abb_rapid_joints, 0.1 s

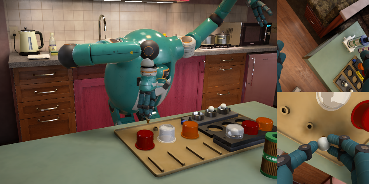R joints 92 80 -54 111 95 -95 111, 483 -271 83, 0 0 -100, 54 -84 0, 14, tips 0 -16 145, 12 15 146, -12 15 147. L joints 91 130 -23 102 -72 94 -26, 397 495 431, 60 19 -78, 65 -68 34, 126, tips 0 75 145, 12 -74 147, -12 -74 147. Torso joints 377. Base. Camera 1233 -755 418, -83 49 -27, 50 86 1
T_ROB_R: MoveAbsJ [92.1,80.0,-53.6,111.2,94.5,-95.2,110.8], vmax, fine, tool0;
T_ROB_R: g_MoveTo 14.3;
T_ROB_R: Set_thumb [0.0,-16.3,145.4];
T_ROB_R: Set_index [11.5,15.5,146.4];
T_ROB_R: Set_middle [-11.5,14.8,146.9];
T_ROB_L: MoveAbsJ [91.5,130.0,-22.6,101.7,-72.3,93.6,-25.9], vmax, fine, tool0;
T_ROB_L: g_MoveTo 126.1;
T_ROB_L: Set_thumb [0.0,75.2,145.4];
T_ROB_L: Set_index [11.5,-74.1,146.5];
T_ROB_L: Set_middle [-11.5,-74.1,146.5];
Set_torso [376.9];
Set_base [0.0,0.0,0.0];

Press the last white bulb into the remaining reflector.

T_ROB_R: MoveAbsJ [96.6,71.5,-56.1,110.4,93.2,-97.1,115.0], vmax, fine, tool0;
T_ROB_R: g_MoveTo 0.2;
T_ROB_R: Set_thumb [0.0,-7.6,142.5];
T_ROB_R: Set_index [11.5,9.8,144.7];
T_ROB_R: Set_middle [-11.5,6.2,144.1];
T_ROB_L: MoveAbsJ [91.8,130.1,-23.4,102.1,-72.2,93.2,-25.9], vmax, fine, tool0;
Set_torso [378.7];
Set_base [-0.1,-0.1,0.0];
